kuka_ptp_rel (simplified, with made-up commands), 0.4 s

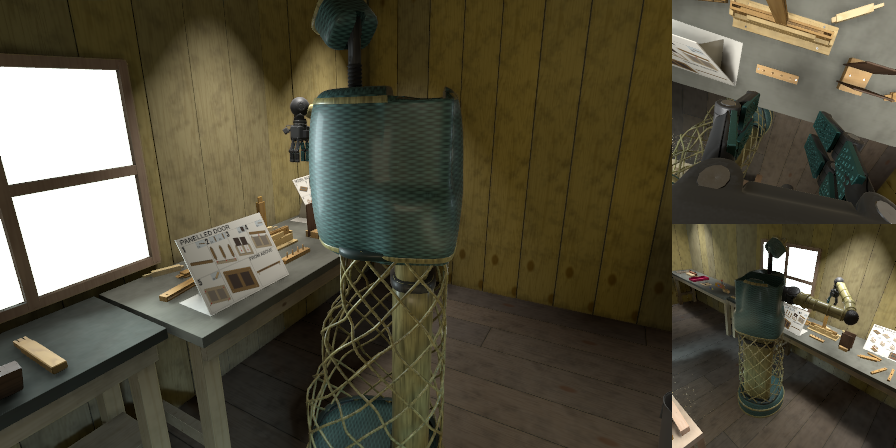R joints 114 107 86 130 101 105 49, 398 -563 468, 3 9 -100, -40 -91 -9, 66. Torso joints 823. Base. Camera -145 1304 738, 19 -94 -29, -98 -19 -4

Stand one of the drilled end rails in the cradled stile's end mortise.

PTP_REL {A1 0.10, A2 -1.54, A3 -0.85, A4 0.19, A5 0.78, A6 -0.84, A7 -1.26}
